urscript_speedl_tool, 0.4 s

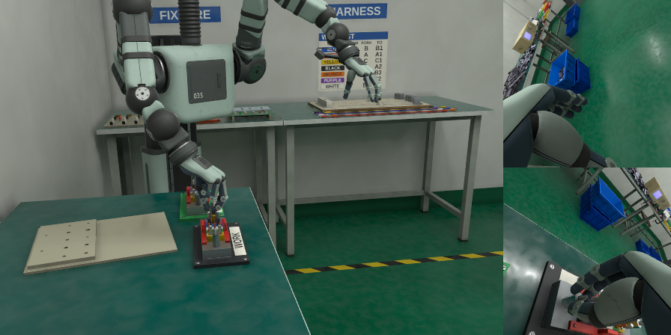R -95 354 943, 0 100 0, 96 0 -29, 6, tips 11 29 105, 21 47 106, 5 48 105, -9 36 47. L 311 181 1356, 0 100 0, -66 0 75, 81, tips 13 10 103, 18 -89 104, 3 -89 105, -11 -90 102. Base. Camera 416, -1 27 96, 100 3 0

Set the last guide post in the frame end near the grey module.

speedl(in_tool([0.000, 0.003, -0.035, -0.01, 0.00, -2.08]), a=5) # right
rq_move(219) # right
set_thumb([-0.002, -0.012, 0.001]) # right
set_index([0.000, 0.011, 0.000]) # right
set_middle([0.000, 0.008, 0.001]) # right
set_ring([0.000, -0.003, 0.003]) # right
speedl(in_tool([0.000, 0.001, 0.000, 0.00, 0.00, 0.00]), a=5) # left
rq_move(0) # left
set_thumb([0.000, 0.000, 0.000]) # left
set_index([0.000, 0.000, 0.000]) # left
set_middle([0.000, 0.000, 0.000]) # left
set_ring([0.000, 0.000, 0.000]) # left
set_base([0.000, 0.000, 0.000])
